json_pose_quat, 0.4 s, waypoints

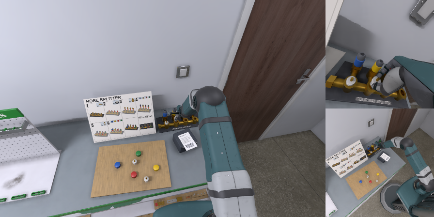R 720 64 101, 5 18 -98, 98 -18 2, 8, tips 16 32 124, 16 65 125, 7 45 63. Base. Camera 20 171 928, 69 -1 -73, -2 -100 0
{"arm": {"position": [0.720, 0.064, 0.101], "rotation": [0.054, -0.764, -0.638, -0.078], "gripper": 0.008, "thumb": [0.016, 0.032, 0.124], "index": [0.016, 0.065, 0.125], "middle": [0.007, 0.045, 0.063]}, "base": [0.000, 0.000, 0.000]}

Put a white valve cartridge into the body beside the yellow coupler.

{"arm": {"position": [0.720, 0.063, 0.100], "gripper": 0.000, "thumb": [0.021, 0.070, 0.103], "index": [0.023, 0.026, 0.104]}}
